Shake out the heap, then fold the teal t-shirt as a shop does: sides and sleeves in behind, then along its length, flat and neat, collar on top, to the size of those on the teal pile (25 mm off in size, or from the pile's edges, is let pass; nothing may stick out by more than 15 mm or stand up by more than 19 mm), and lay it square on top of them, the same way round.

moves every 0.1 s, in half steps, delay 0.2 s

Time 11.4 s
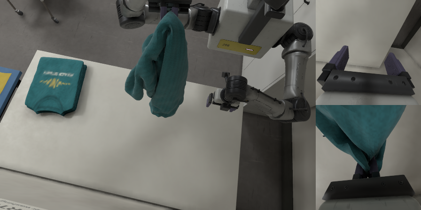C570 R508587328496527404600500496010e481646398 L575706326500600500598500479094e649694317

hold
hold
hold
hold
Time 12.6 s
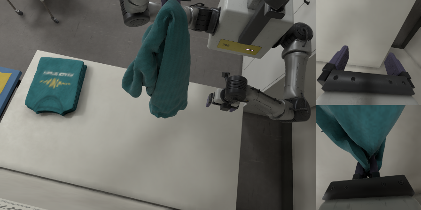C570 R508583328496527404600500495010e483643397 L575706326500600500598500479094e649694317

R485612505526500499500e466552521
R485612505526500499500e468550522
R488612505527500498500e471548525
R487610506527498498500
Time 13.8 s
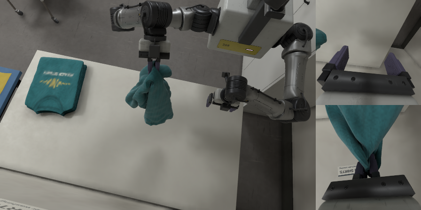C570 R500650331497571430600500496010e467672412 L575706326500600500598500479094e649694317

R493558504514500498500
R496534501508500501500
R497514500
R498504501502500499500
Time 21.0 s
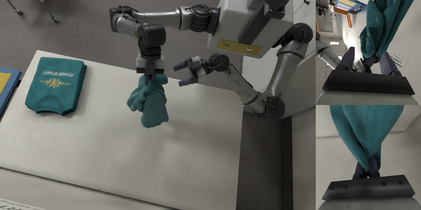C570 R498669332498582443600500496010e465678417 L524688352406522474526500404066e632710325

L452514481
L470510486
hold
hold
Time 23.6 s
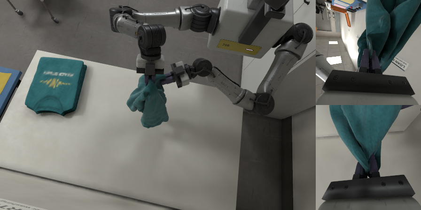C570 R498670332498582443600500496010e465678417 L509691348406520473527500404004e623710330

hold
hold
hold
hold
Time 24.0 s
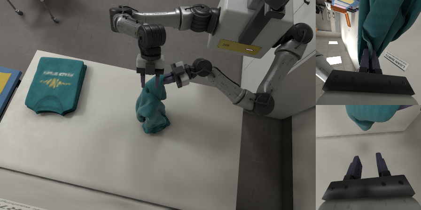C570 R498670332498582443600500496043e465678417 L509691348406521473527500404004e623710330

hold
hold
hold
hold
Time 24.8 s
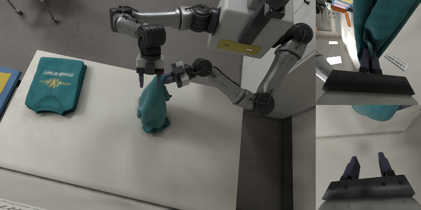C570 R498669333498582443600500497050e465678417 L509691348406521473527500404004e623710330

R476452518497490500500 L518496484501496502500
R476456518497490500505 L517494483500496500500
R476460518497490500500 L515492484500496500500
R474466519497490500504 L517490483500496500500
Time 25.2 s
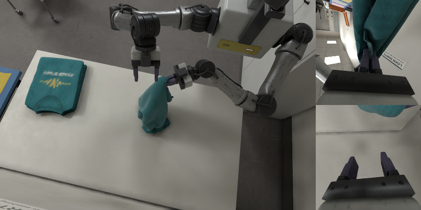C570 R494660335501581441600500503060e465676418 L512690345406520471529500404004e626711329

R472476519497490500500 L516488481500496500500
R470484520496490501500 L516486481500494500500
R468492522494486500500 L516480481500494500500
R466498521493484498500 L514472480500492500500e508478491
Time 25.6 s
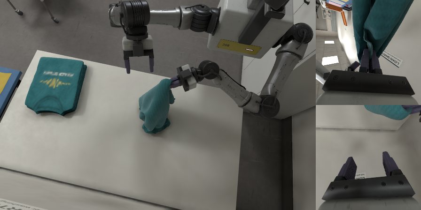C570 R488653339506580440599500510069e465675420 L516689342407521469532500405004e629710327

R463502521492484497500 L515454477498490501500e507466489
R457504524492482497504 L516438476498490501500
R453508525492480497500 L516420476500490503500
R453510525492480497500 L515408474500490503500
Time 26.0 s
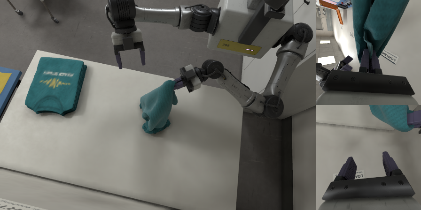C570 R481652344514576437598500521069e464677427 L519682337409520463537500407004e630706325

R453512525492482497500 L515398474498490501500e495430497
R453512525490482498500e498506523 L515394474498488501500e496422498
R454512523490482498497e500508531 L513390476500488503500e494420505
R459514522492482497500 L510392478500490503500e494422508
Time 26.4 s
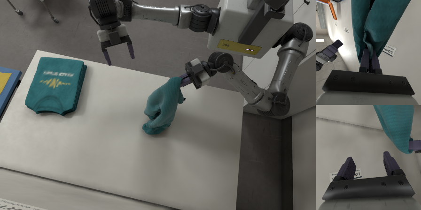C570 R472654349524572435594499534073e463681435 L522666333411519458543500410004e630693324

R466514521492482497500 L507396481498490501500
R473516518492482497500 L506404482498490501500
R479514515492484497500 L504414486500490503500
R485512513493486495500 L501422489497492503500
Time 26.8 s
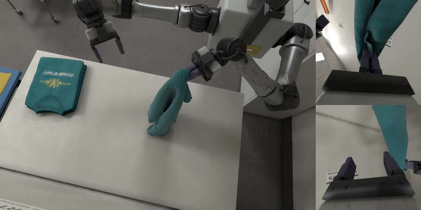C570 R463657354535567435589499546073e463682441 L525643328415518451550501413004e628677326

R489514512495488497500 L499428490497492503500
R489516512495490497500 L499430490498494504500
R491516511496490495500 L499430490498494504500
R491518511495490494500 L499430490497494503500
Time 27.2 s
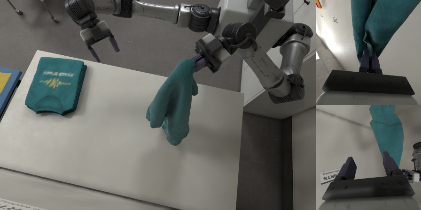C570 R459660357545562436582500557070e464684444 L525624325418517445556500417004e625665330

R491518511495490494500 L499434490497492503500e494448526
R491518511493490495500 L501436492497492503500e503438529
R494520508495488497500 L499436493497494503500e506436532
R494522508496490495500 L501438492498494504500e499446533
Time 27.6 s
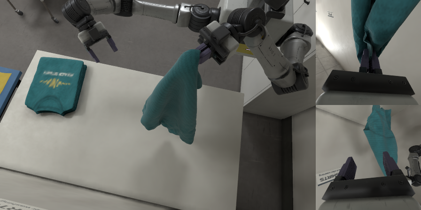C570 R457664360552558437578499563070e464684448 L525609322420514441559500420004e623654335

R495522510495490494500 L500440494498494504500
R497522508495490494500 L499442496497494503500
R497524505495490497500 L502442496497494503500
R497522505495490497500 L502446496497494503500
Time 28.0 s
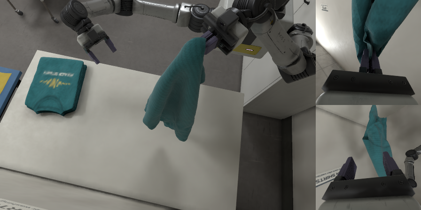C570 R455668362559553439572499569070e464685450 L525596321423512437563500422004e623643342

R498522504496490495500 L502452496498494504500
R500518503496492495500 L500460497498494504500
R501512502497494497500 L500472500
R501508502499496498500 L500484500498496501500
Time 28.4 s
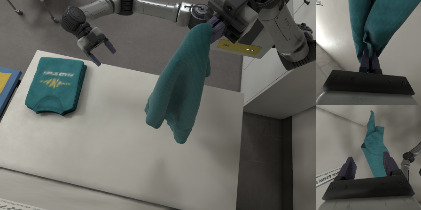C570 R455672363564549441567500574070e465686452 L525586320425510435566500425004e620635351

L500492500
R500502500
hold
hold
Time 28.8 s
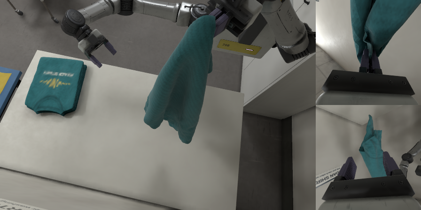C570 R455675363568547443564500576070e465686452 L525581320427509432568501427004e618632355

hold
hold
hold
hold
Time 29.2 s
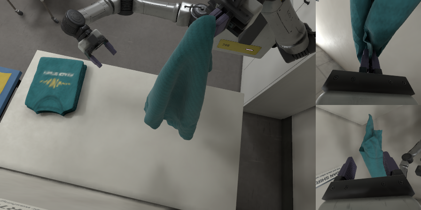C570 R455675363567547443564500576070e465686452 L525580320427509432568501427004e618632355

hold
hold
hold
hold
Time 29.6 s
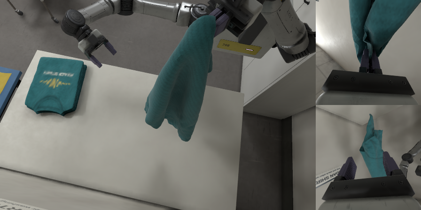C570 R455675363567547443564500576070e465686452 L525581320427509432568501427004e618632355

hold
hold
hold
hold
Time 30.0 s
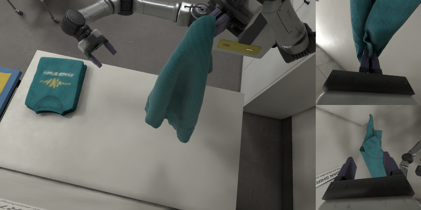C570 R455675363567547443564500576070e465686452 L525581320427509432568501427004e618632355

hold
hold
hold
hold
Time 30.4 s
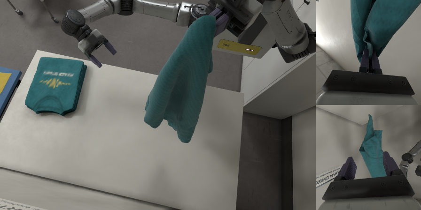C570 R455675363567547443564500576070e465686452 L525581320427509432568501427004e618632355

hold
hold
hold
hold
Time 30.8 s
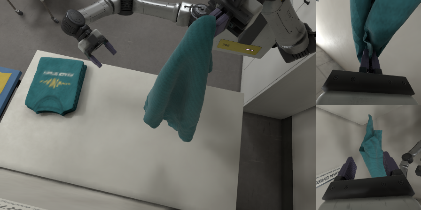C570 R455675363567547443564500576070e465686452 L525581320427509432568501427004e618632355

hold
hold
hold
hold
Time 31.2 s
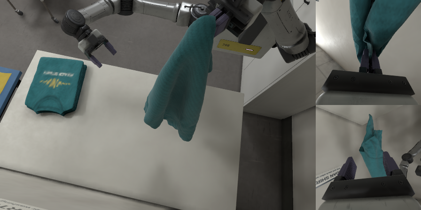C570 R455675363567547443564500576070e465686452 L525581320427509432568501427004e618632355

hold
hold
hold
hold
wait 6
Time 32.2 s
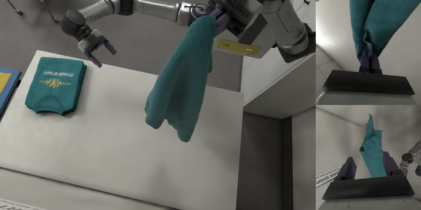C570 R455675363567547443564500576070e465686452 L525581320427509432568501427004e618632355

hold
hold
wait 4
R516496500500506500500
R535494501497514500500
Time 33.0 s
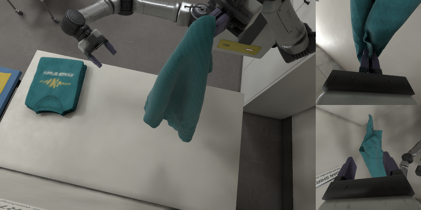C570 R455675363567547443564500576070e465686452 L525581320427509432568501427004e618632355

R559490505496524498500
R580486505497532497500e521508574
R592482506497536497500
R592480506496536498500
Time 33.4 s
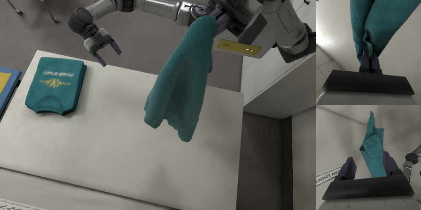C570 R462674363562546436572501570070e467686460 L525580320427509432568501427004e618632355

R592482506495536497500
R590482507495536497500
R583484508496532498500
R572486507496528498500
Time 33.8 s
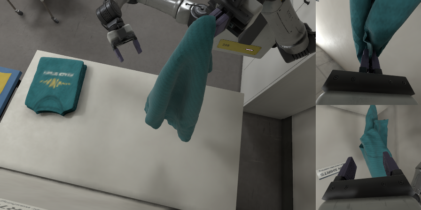C570 R482670364543544421587501548070e472686473 L525580320427509432568501427004e618633355

R551490504497520497500
R531492502497512497500
R513496500
R504498499
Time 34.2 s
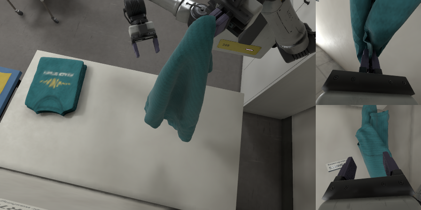C570 R497667366526541413596500529070e475683480 L525581320427509432568501427004e618633355

hold
hold
hold
hold
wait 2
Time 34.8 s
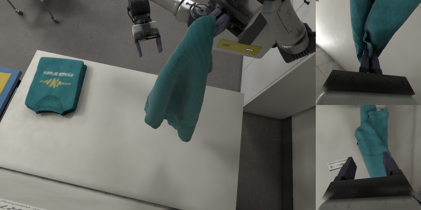C570 R498667366525540412596500527070e475682480 L525581320427509432568501427004e618633355

R510494494503506500500
R524486488504514502500e485492470
R542480475507522502500
R555472469510528502500
R555472466510530499500
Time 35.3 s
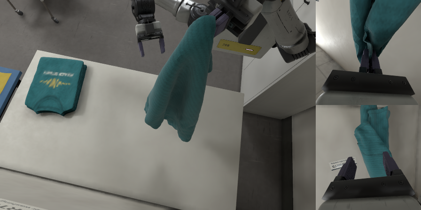C570 R502665364519543411598500521070e474681477 L525581320427509432568501427004e618633355

R549474468507532499500
R546480468507532499500e473524292
R549484468510534499500e495498294
R548488470508534501500e517474320
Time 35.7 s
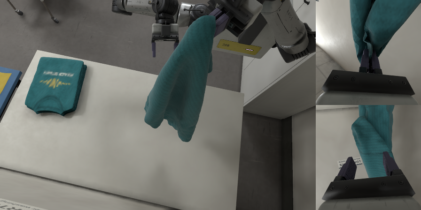C570 R512660358502548412600500502070e464683447 L525581320427509432568501427004e618633355

R545494470503534503500e532462352
R546498471498534504500e536444391
R546498474494534505500e538432418
R545498475491534505500e538414446
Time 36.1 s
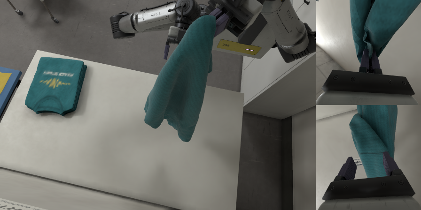C570 R523657350477551417597501474070e466680409 L525580320427509432568501427004e618632355

R543500476491532505500e539394475
R536502477490532506500e543384492
R529502475490532506503e550388497
R515502471491530505500e548408498
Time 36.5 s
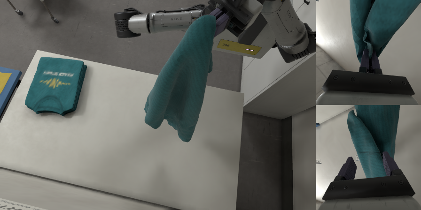C570 R532657345455545423587502451070e475662397 L525580320427509432568501427004e618633355

R500504469491526505497e538436499
R476510463491518505500e518464509
R452518457492510506493e497486524
R448520460494506505500e488496529
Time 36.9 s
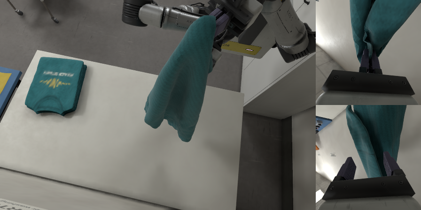C570 R535658340439537430575501434073e485642396 L525581320427509432568501427004e618633355

R460516471495502504500e492494525
R479508484e497494518
hold
hold
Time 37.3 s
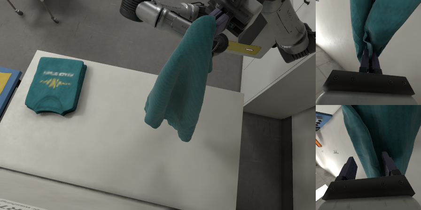C570 R525661331433531432571501430066e484640400 L525580320427509432568501427004e618633355

R500500500500500500500
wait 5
R500500500500500500460
R500500500500500500460
R500500500500500500460
hold
R500498500500500500460
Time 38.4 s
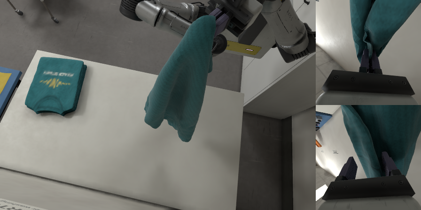C570 R524662331433531432571501430066e484639401 L525581320427509432568501427004e618633355

R499498498500500500460
R499500498500500500460
R500500500500500500462
hold
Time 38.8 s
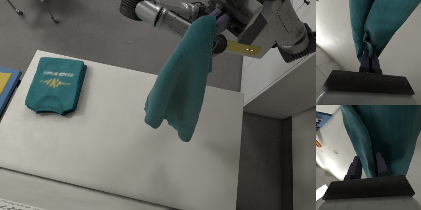C570 R524661331433531432571501430038e484639401 L525581320427509432568501427004e618633355

R500500500
hold
hold
hold
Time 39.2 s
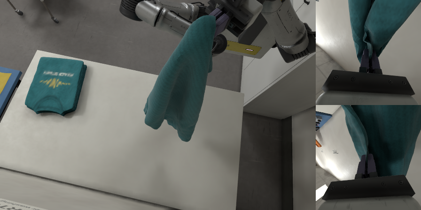C570 R524661331433531432571501430003e484639401 L525581320427509432568501427004e618633355

hold
hold
hold
hold
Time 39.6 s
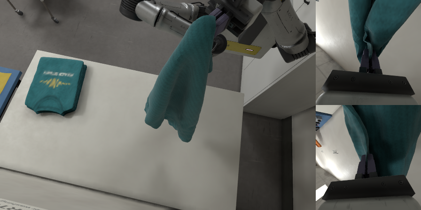C570 R524661331433531432571501430003e484639401 L525581320427509432568501427004e618633355

hold
R497494497503496503500 L507502496498500494500
R495484494506492510500 L516506491495500488500
R492474491510488518500 L530512485494500481500
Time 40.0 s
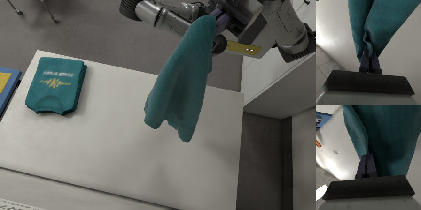C570 R524661331433531432572501430003e484639401 L525581320427509432568500427004e618633355

R491466487514482522500 L538518483492498475500
R490462485516480525500 L547520481489498472500
R488460486516480525500 L547520481488498471500
R487460485516478525500e493494529 L546520480490498469500
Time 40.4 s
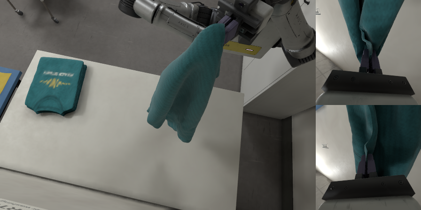C570 R523655329437528428578517439003e483639405 L532584317429516431567486427004e623633351

R487460485515478527500 L544518481491498471500
R488462486515480527500 L546518480491498471500
R490462485516480525500 L547520481490498469500e538496483
R490460485516478525500 L547520481488500471500
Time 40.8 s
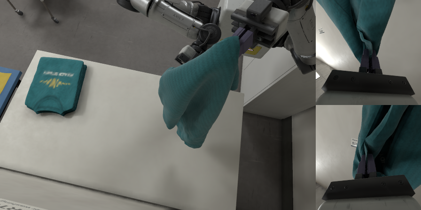C570 R520648326443526422580536453003e481638410 L541587313434524429564469430004e630633345

R488460486515478527500 L547518481489500472500
R488462486515480527500 L546518480491498471500
R490462485516480525500 L546518480490498469500
R490462485516480525500 L547518481490498469500
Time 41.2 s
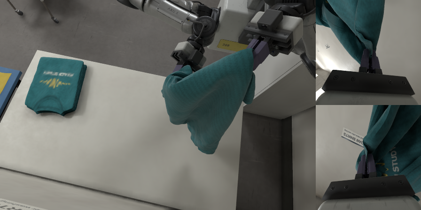C570 R517639322451525417577558473003e480639414 L552592309441533426554448434004e638633341

R488462486515480524500e502494514 L548518480491498471500
R488464486515478524500 L546518480489498472500
R491462487515478527500 L546518480488498471500
R488462486515480527500e496506493 L547518481490498469500
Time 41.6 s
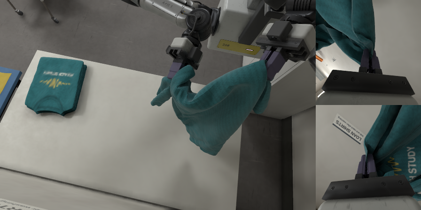C570 R515631319459527413567574491003e480638417 L562596304450539423542433439004e645633338

R488462486516480525500 L548516480491498471500
R488466486516480525500 L547516481489498472500
R490464488515480527500 L547518481489498472500
R488462486515480527500 L547516481490500469500
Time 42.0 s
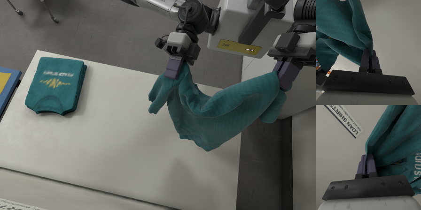C570 R513623316467531411552585510003e480638417 L572600300460543419527421445004e652633335

R490462485515478527500 L548516480490500469500
R488462486516478525500 L548516480491498471500e540498497
R490464488516480525500 L546516480491498471500e540498497
R491466489514482525500 L541514483491498474500e534500497
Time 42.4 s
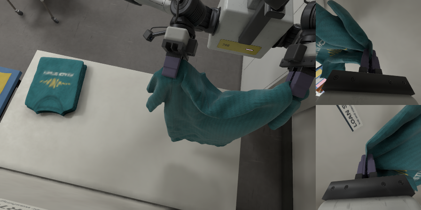C570 R510615313475536410532591527003e481636416 L582604296470544415509413452004e659634333

R491472489513484521500 L537512484492498478500
R494482492509490513500 L526508488494498484500
R496488495505494509500 L516504494497500490500
hold
